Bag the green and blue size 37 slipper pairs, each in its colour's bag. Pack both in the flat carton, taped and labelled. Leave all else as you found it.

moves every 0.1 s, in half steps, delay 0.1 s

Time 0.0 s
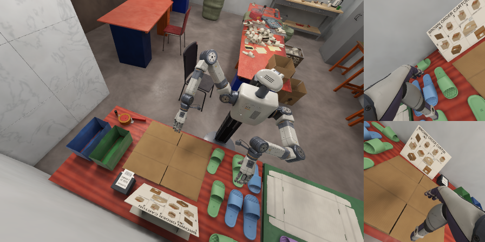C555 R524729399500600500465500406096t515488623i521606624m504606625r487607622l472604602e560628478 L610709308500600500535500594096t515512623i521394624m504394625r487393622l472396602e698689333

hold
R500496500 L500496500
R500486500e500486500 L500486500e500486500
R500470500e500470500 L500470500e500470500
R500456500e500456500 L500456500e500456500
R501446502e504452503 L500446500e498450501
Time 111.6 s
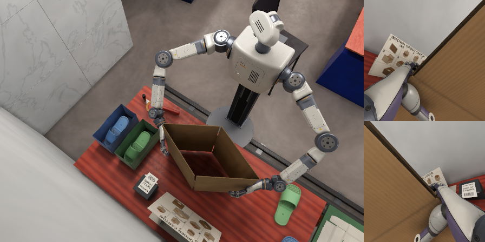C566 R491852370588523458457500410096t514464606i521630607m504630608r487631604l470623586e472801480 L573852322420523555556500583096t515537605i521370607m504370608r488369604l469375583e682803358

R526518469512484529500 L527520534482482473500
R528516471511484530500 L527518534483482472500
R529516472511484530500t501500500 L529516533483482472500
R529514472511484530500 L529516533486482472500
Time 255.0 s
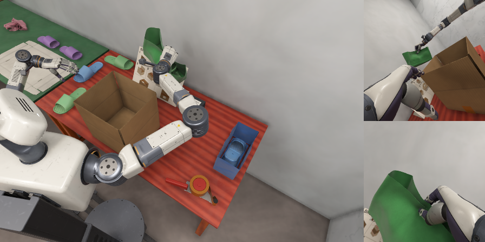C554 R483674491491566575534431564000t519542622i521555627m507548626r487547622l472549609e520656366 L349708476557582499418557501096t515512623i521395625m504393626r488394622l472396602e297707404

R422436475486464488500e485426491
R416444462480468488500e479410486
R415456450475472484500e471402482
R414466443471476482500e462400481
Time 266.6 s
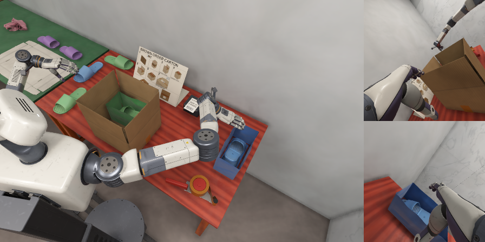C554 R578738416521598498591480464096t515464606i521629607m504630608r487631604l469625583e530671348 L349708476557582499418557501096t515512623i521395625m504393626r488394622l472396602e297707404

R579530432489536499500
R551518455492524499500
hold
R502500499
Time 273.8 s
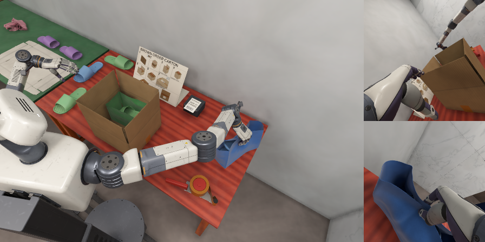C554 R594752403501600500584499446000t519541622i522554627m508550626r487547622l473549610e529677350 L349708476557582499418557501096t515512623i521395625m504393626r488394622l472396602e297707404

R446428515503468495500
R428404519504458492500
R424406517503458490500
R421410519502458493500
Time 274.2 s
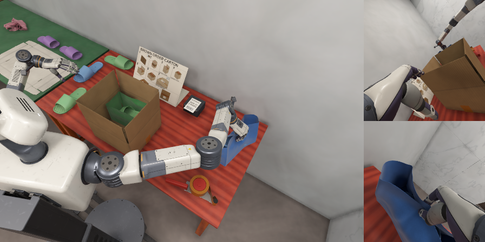C554 R584739405504600502593496465000t519541622i522554627m508550626r487547622l473549610e533671334 L349708476557582499418557502096t515512623i521395625m504393626r488394622l472396602e297707404

R421416522501460494500
R416416520503460498500
R414418514504460499500
R411422509507460502500
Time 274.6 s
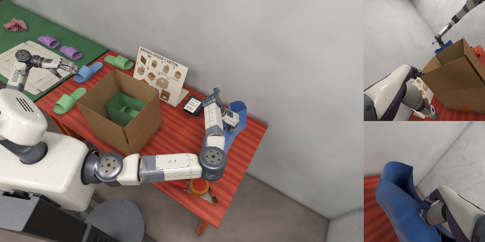C554 R568722409508600505599493491000t519541622i522554627m508550626r487547622l473549610e534670324 L349708476557582499418557501096t515512623i521395625m504393626r488394622l472396602e297707404

R408424509508460507500
R405430506510462510500
R403434506511462514500
R403442503512464516500
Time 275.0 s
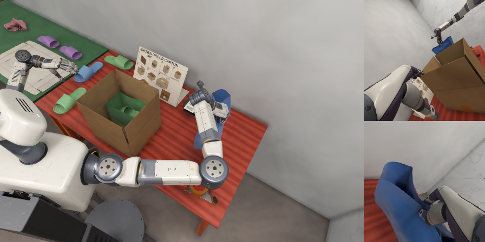C554 R549707411502599512598496518000t519541622i522554627m508550626r487547622l473549610e534669317 L349708476557582499418557501096t515512623i521395625m504393626r488394622l472396602e297707404

R403446503512466519500
R402450501513466520500
R403454503515466522500
R403456506515466522500
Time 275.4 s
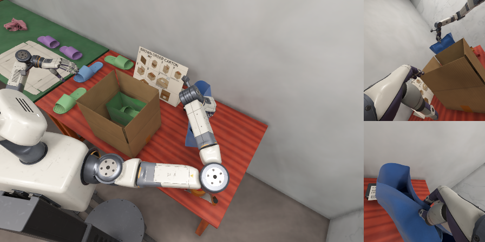C554 R529697412486597520591505540000t519541622i522554627m508550626r487547622l473549610e534670313 L349708476557582499418557501096t515512623i521395625m504393626r488394622l472396602e297707404

R402458508513466523500
R399458511513464523500
R396458516512464521500
R396458523509464518500
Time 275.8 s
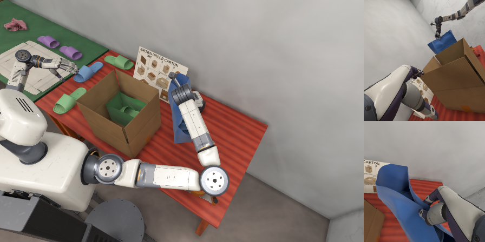C554 R508688413467592523578512562000t519541622i522554627m508550626r487547622l473549610e534669314 L349708476557582499418557501096t515512623i521395625m504393626r488394622l472396602e297707404

R395458529507464515500e499476544
R395458535505462509500e499466560
R399456539502462506500e496458569
R398458545498462501500
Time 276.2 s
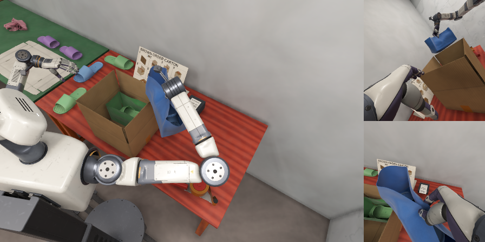C554 R487680419455588517559515579000t519541622i522554627m508550626r487547622l473549610e533663325 L349708476557582499418557501096t515512623i521395625m504393626r488394622l472396602e297707404

R397456551498460497500
R395458555497460492500
R398460558494462489500
R395464557493462485500e445438617
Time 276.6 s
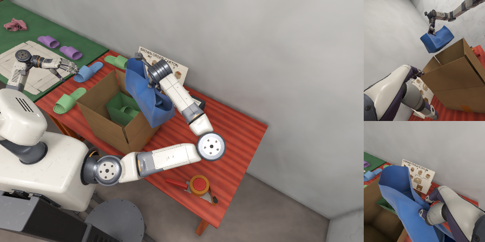C554 R467671428455589502536516592000t519541622i522554627m508550626r487547622l473549610e528653347 L349708476557582499418557501096t515512623i521395625m504393626r488394622l472396602e297707404

R394468553492466481500e436438609
R389476547495470478500e427442604
R384484541499472476500e419448597
R381498530502478473500e415452585
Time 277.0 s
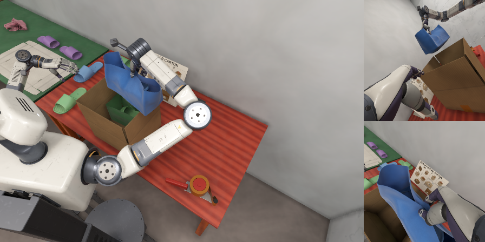C554 R446666438469594489516517597000t519541622i522554627m508550626r487547622l473549610e514641368 L349708476557582499418557501096t515512623i521395625m504393626r488394622l472396602e297707404

R380510519505484473500e411454575
R383526506508492471500
R390534500509496473500
R429526497506500482500
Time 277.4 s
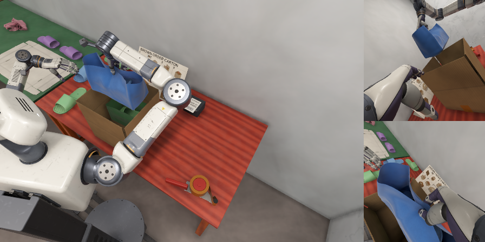C554 R423669441489599490509511599000t519541623i523554627m508550626r487547622l473549610e496633382 L349708476557582499418557502096t515512623i521395625m504393626r488394622l472396602e297707404

R470510498
hold
hold
hold
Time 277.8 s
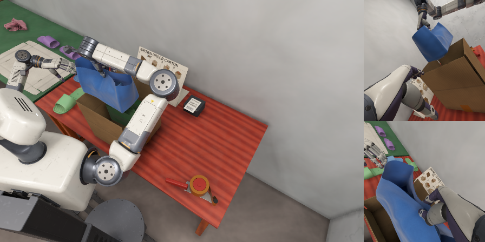C554 R417672441494599492510509599000t519541623i523554627m508550626r487547622l473549610e492632384 L349708476557582499418557501096t515512623i521395625m504393626r488394622l472396602e297707404

hold
hold
R496500501
hold
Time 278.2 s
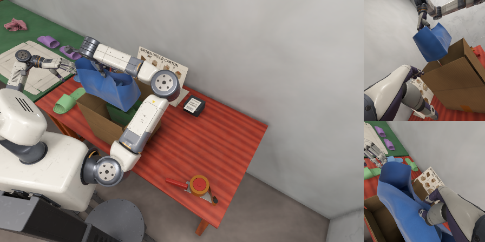C554 R417672441494599492510509599000t519541623i523554627m508550626r487547622l473549610e492632384 L349708476557582499418557501096t515512623i521395625m504393626r488394622l472396602e297707404

hold
hold
hold
hold
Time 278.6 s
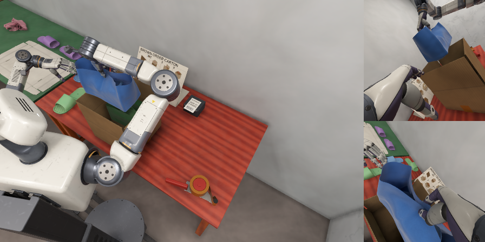C554 R417672441494599492510509599000t519541623i523554627m508550626r487547622l473549610e492632384 L349708476557582499418557501096t515512623i521395625m504393626r488394622l472396602e297707404

hold
hold
hold
hold
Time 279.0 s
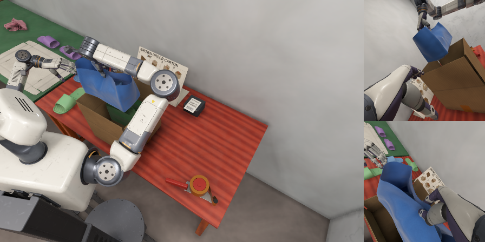C554 R417672441494599492510509599000t519541623i523554627m508550626r487547622l473549610e492632384 L349708476557582499418557501096t515512623i521395625m504393626r488394622l472396602e297707404

hold
hold
R496508498489496506500
R493524495479492512500
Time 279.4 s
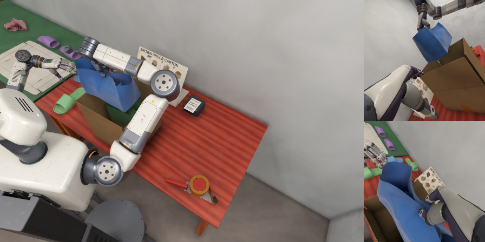C554 R417672441494599491510509599000t519541623i523554627m508550626r487547622l473549610e492632384 L349708476557582499418557501096t515512623i521395625m504393626r488394622l472396602e297707404

R493560491478492515500e511536511
R492592486485496510500
R490612480489498506500
R488614481491500507500
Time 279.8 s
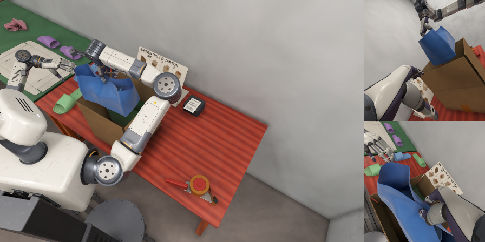C554 R415685438487597478505523597000t519541623i523554627m508550626r487547622l473549610e495641387 L349708476557582499418557501096t515512623i521395625m504393626r488394622l472396602e297707404

R487610480491500507500e511552514
R490604480489500506500e506546513
R488598479489500506500e503546513
R487596480491500507500e504552512
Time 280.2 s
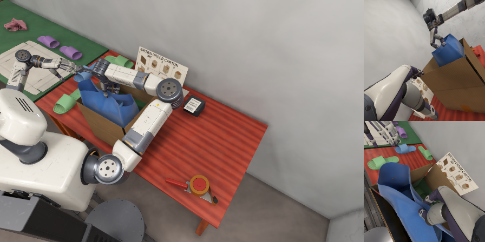C554 R412709434483594471503530595000t519541623i523554627m508550626r487547622l473549610e496651390 L349708476557582499418557501096t515512623i521395625m504393626r488394622l472396602e297707404

R488594481491500507500e503552510
R490592485491500505500e499550511
R494592489492500503500e497548510
R496588495495500504500e495550509
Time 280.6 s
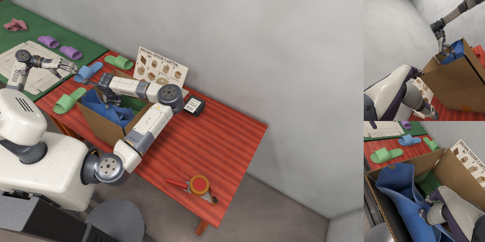C554 R410725431479592465502536593000t519541623i523554627m508550626r487547622l473549610e496661392 L349708476557582499418557501096t515512623i521395625m504393626r488394622l472396602e297707404

R500586500e499548506
R500586500497500502500e495546507
R502588499
R500588500497502502500
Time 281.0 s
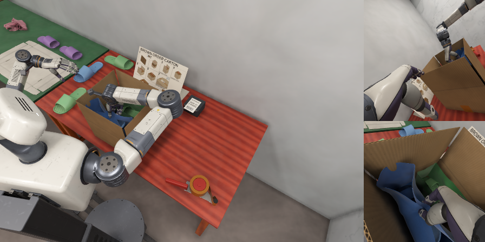C554 R410743430478590463501538592000t519541622i523554627m508550626r487547622l473549610e495671393 L349708476557582499418557501096t515512623i521395625m504393626r488394622l472396602e297707404

R501584502
R501580502497500502500
R501568502e490536503
R501556502e490526503
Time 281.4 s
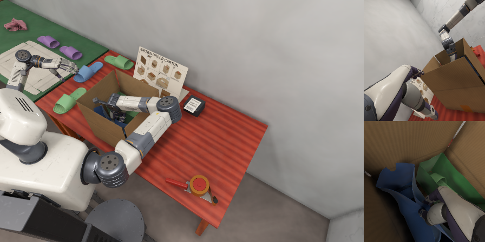C554 R410761430476589461501540592000t519541622i523554627m508550626r487547622l473549610e493680394 L349708476557582499418557501096t515512623i521395625m504393626r488394622l472396602e297707404

R501548502
R500544500t501528486i497478491
R500530500t499516493i498489496m496497497r499508501l498507501
R500512500t497492501i499508500m496514500r499519502l497519502
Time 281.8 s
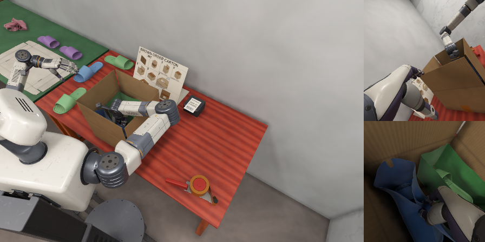C554 R410769431476589461501540592000t518540623i521554627m508550626r487547622l473550610e492685394 L349708476557582499418557502096t515512623i521395625m504393626r488394622l472396602e297707404

Rt497476502i501524500m497528500r499526501l499527501
Rt497471502i499526498r500524499l501521499
Rt499476501i499524497m500514499r501514498
Rt500491500i499515496m500507499r501508499l501507498
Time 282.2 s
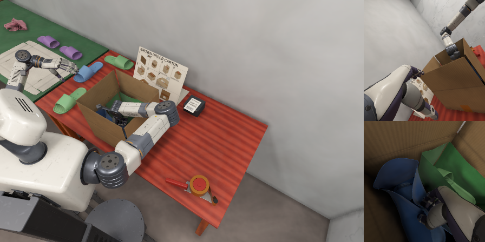C554 R410769431476589462501540592042t515518625i521575626m504575626r486574622l472575610e492685394 L349708476557582499418557501096t515512623i521395625m504393626r488394622l472396602e297707404

R502502499l501506499
Ri500505499
Rt500501500i500501501l500502500
R502498499i501499501
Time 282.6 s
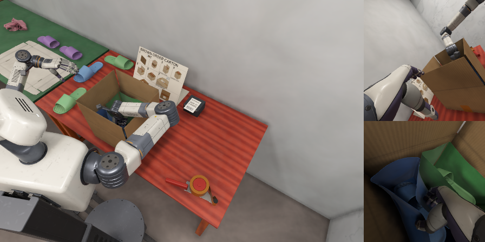C554 R410769431476589462501540592054t515513625i520586623m504579625r487579622l473582609e492685394 L349708476557582499418557501096t515512623i521395625m504393626r488394622l472396602e297707404

R505474503i501497502
R507448509t500502500i501499501r500497500l500496500
R507426515t500507499i500496501m500498499
R503424510t500509499i500495501e510450500
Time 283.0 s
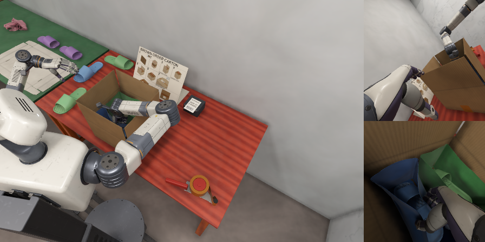C554 R411763432476589461501540592052t515514625i521584625m504579625r487578622l473580609e493681393 L349708476557582499418557501096t515512623i521395625m504393626r488394622l472396602e297707404

R492418503t500502500i500499501m500502500r500503500l500503500
R480412498t500488501i500507501m500511501r500512500l500510500
R464408487t500479501i500513500m500516501r500516500l500513499
R458404479t500482500r500514500l500513497
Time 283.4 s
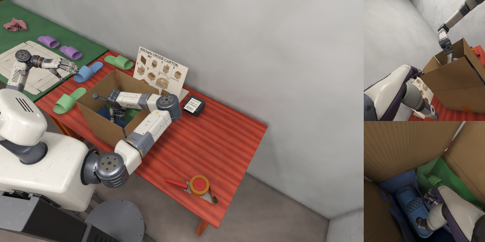C554 R409746433476589462501540592056t515514625i521586626m504584625r487584622l472586609e493671394 L349708476557582499418557501096t515512623i521395625m504393626r488394622l472396602e297707404

R458406467e485446507
R466406460e487444503
R483404475e495446497
R499404498l500499500e503450490
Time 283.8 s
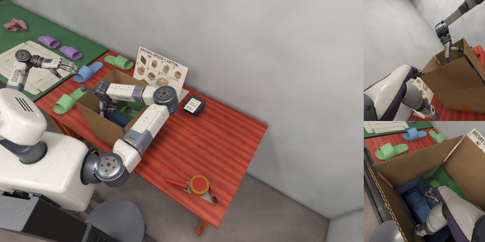C554 R402727426476589462501540592077t514502625i521594626m504594626r487594622l473596607e491660395 L349708476557582499418557501096t515512623i521395625m504393626r488394622l472396602e297707404

R515404526t501497500
R525412539t501497500l500501500
R519442531t500499500
Rl500501500
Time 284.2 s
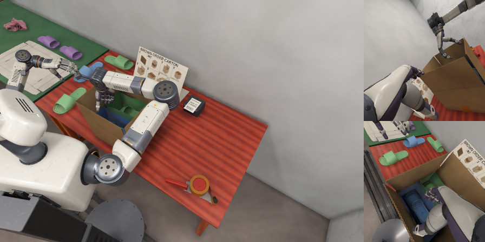C554 R405709431476589462501540592080t515499625i521594626m504594626r487594622l472596606e493653392 L349708476557582499418557501096t515512623i521395625m504393626r488394622l472396602e297707404

hold
hold
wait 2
R503502500
R504502502
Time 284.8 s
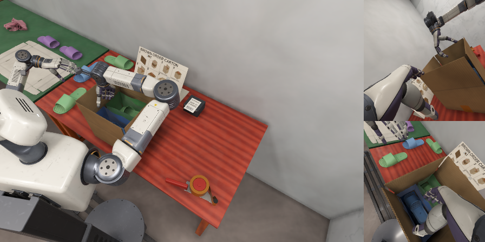C554 R405708432476589461501540592080t515499625i521594626m504594626r487594622l473596607e492653392 L349708476557582499418557501096t515512623i521395625m504393626r488394622l472396602e297707404

hold
hold
hold
R540488486510496500500t500494500i500507500m500507500r500507500l500505498 L506514501500502503500
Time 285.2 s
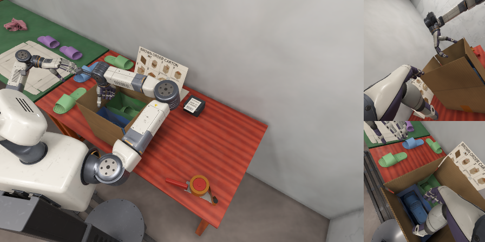C554 R405708432476589461501540592080t515499625i521594626m504594626r487594622l473596607e493653392 L349708476557582499418557501096t515512623i521395625m504393626r488394622l472396602e297707404

R581476474521490501500t500489499i500509500m500512500r500512500l499508496 L511526504501504504500
R610470469531484504500e611500408 L515534503501506507500
R615474468534482504500i500505499l499505497e606506396 L518532504501506507500
R609482473534482501500i500503499 L515534503501506507500
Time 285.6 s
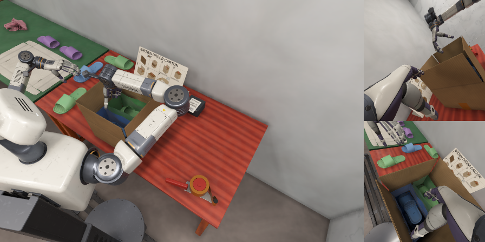C554 R421704428478594473494526596096t515489623i521603625m504605626r487606622l472603603e511653377 L351713476554584498416554504096t515512623i521395625m504393626r488394622l472396602e299707405

R601486479534482501500 L512536506501506507500
R591490487534480501500 L511536507501506507500
R587494490535480503500 L512534506502506506500
R582502494535480503500 L515534503502506506500
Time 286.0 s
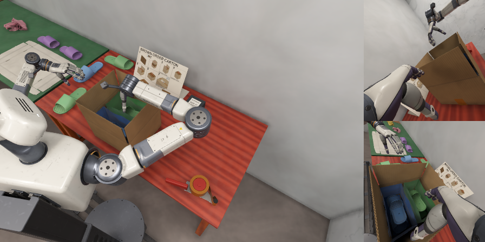C554 R442702425478598496479499598096t515488623i521605625m504606626r487606622l472601604e527660355 L354721478550587496414550508096t515512623i521395625m504393626r488394622l472396602e302708407

R574508497534482504500 L515536503501506507500
R564512503534482504500 L514534504501506507500
R556518509535482503500 L512536506501506507500
R550524514535482503500 L511536507501506507500
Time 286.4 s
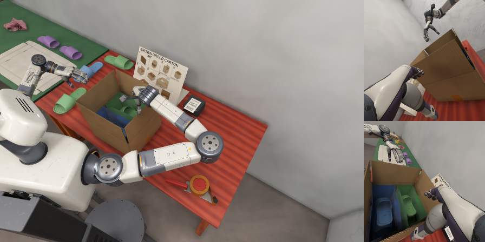C554 R454703426476596514469478592096t515488623i521605625m504606626r487606622l472601604e533668336 L356727478546589494412546512096t515512623i521395625m504393626r488394622l472396602e306708409

R542528518534482501500 L512534506501506507500
R536532523535480503500 L514534504502506506500
R530536525534482504500 L514534504502506506500
R521536527530486502500 L511530504501504504500
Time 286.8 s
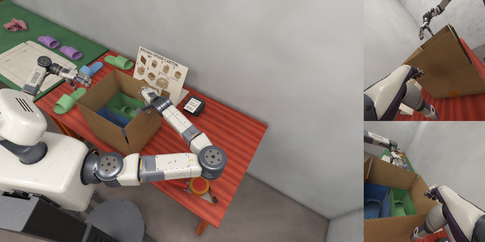C554 R462708430471590533458457580096t515488623i521605625m504606626r487606622l472601604e534671327 L359734479542591493411542516096t515512623i521395625m504393626r488394622l472396602e310707411

R510532525524488501500 L508522504501504504500
R501530524521488501500 L507520502
R502526522517492502500 L507516502500502503500
R503516513510496500500
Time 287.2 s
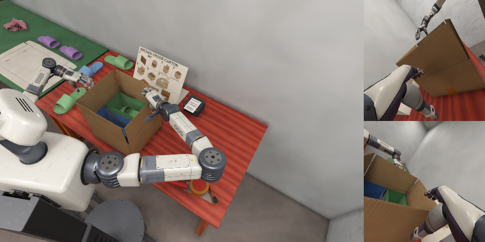C554 R464715435466583545453444568096t515488623i521605625m504606626r487606622l472601604e533674329 L360739480539592493410540518096t515512623i521395625m504393626r488394622l472396602e313707412

hold
hold
hold
hold
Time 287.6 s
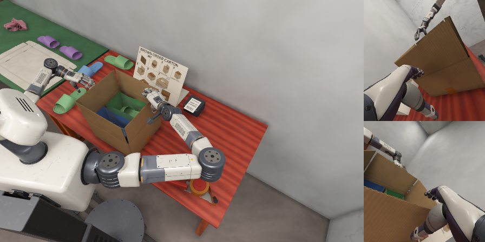C554 R464716437466582547452442566096t515488623i521605625m504606626r487606622l472602604e533675330 L361739480539592492410540518096t515512623i521395625m504393626r488394622l472396602e313707412

hold
hold
hold
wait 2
Lt501500500
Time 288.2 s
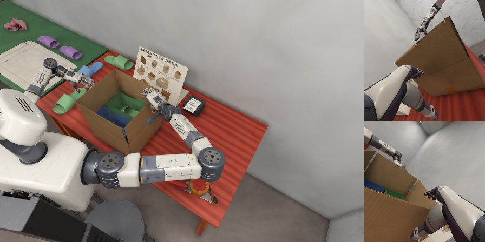C554 R464716437466582547452442566096t515488623i521605625m504606626r487606622l472602604e533675330 L361739480539592492410540518096t515512623i521395625m504393626r488394622l472396602e313707412

Lt520488503i501491496m500496499r500499499
Lt550459496i502480490m500487497r499491497l499498499
Lt559429477i505468479m500471491r498484493l495492495
Lt536411458i505468476m500464484r496470483l492486489
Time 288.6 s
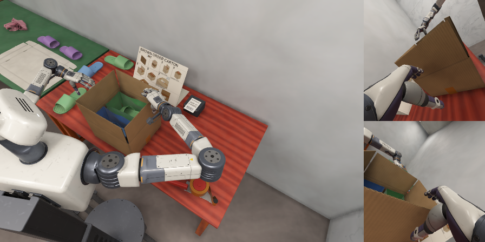C554 R464716437466582547452442566096t515488623i521605625m504606626r487606622l472602604e533675330 L361739480539592492410540518084t562478620i523378616m504380623r487385619l470393601e313707412

Lt498421455i504481483m501468480r496476485l491485486
Lt481450470r497483488l493490490
Lt481477486i501497496m500492491r498490491
Lt490492495i500497496r499493493l498497497
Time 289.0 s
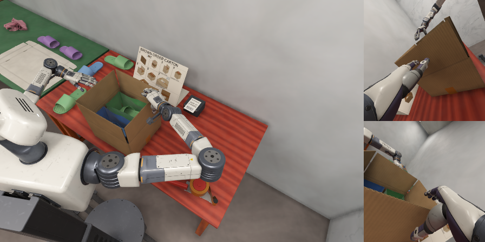C554 R464716437466582547452442566096t515488623i521605625m504606626r487606622l472602603e533675330 L361739480539592492410540518030t560399575i527359599m504348603r483358601l461379588e313707412

Lt494497499l499498497
Lr500498497l499498497
hold
hold
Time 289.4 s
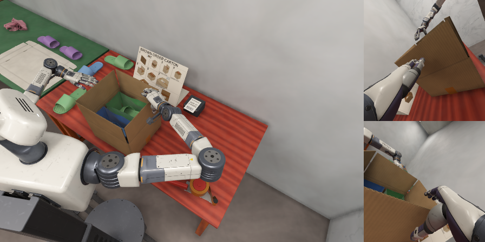C554 R464716437466582547452442566096t515488623i521605625m504606626r487606622l472602603e533675330 L361739480539592492410540518030t556396574i527357597m504347602r482355597l460379588e313707412

hold
hold
Lr500500501
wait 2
Lr500500499
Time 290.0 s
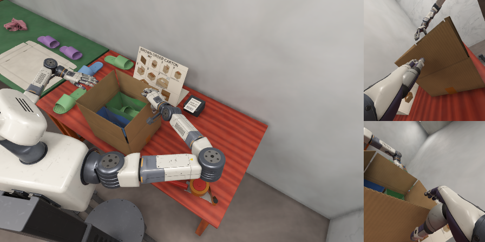C554 R464716437466582547452442566096t515488623i521605625m504606626r487606622l472603603e533675330 L361739480539592492410540518030t556396575i527357597m504347602r482354597l460379588e313707412

Lr500499498
Lr500500499
Lr500500501
hold
